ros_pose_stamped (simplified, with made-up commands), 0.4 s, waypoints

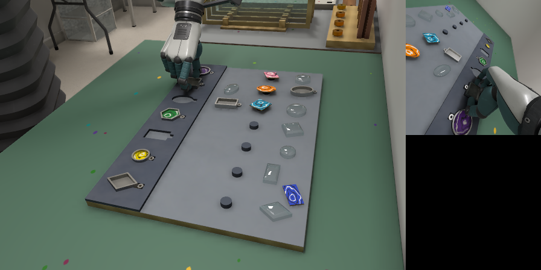R 505 -243 13, 0 -1 -100, -50 -87 0, 20, tips 17 23 107, 17 70 108, 6 45 65, -10 42 57, -22 41 52. Base. Camera 414 -938 380, 12 80 -59, 98 -20 -8
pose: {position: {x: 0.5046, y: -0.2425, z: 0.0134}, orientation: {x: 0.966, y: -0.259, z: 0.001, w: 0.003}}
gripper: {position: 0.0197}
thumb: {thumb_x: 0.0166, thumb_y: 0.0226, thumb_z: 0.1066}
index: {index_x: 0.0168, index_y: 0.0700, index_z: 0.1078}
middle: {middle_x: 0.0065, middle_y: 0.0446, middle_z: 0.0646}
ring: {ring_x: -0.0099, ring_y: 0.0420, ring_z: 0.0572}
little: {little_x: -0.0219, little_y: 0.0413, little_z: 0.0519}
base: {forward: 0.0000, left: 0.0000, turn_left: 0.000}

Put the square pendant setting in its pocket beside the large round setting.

pose: {position: {x: 0.5044, y: -0.2428, z: 0.0131}, orientation: {x: 0.966, y: -0.259, z: 0.001, w: 0.003}}
gripper: {position: 0.0214}
thumb: {thumb_x: 0.0164, thumb_y: 0.0205, thumb_z: 0.1068}
index: {index_x: 0.0163, index_y: 0.0720, index_z: 0.1079}
middle: {middle_x: 0.0065, middle_y: 0.0447, middle_z: 0.0646}
ring: {ring_x: -0.0099, ring_y: 0.0422, ring_z: 0.0571}
little: {little_x: -0.0215, little_y: 0.0413, little_z: 0.0518}
base: {forward: -0.0001, left: 0.0000, turn_left: 0.000}
